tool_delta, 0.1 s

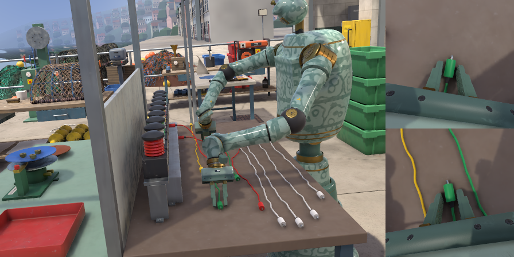R 33 577 1971, 2 82 57, 100 0 -3, 27. L 51 577 1179, 0 83 -56, -100 -1 -2, 27. Base. Camera 593, -2 25 97, 100 7 0

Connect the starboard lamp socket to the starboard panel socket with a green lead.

R501500500500500499478 L499500501500500500474 B500500500
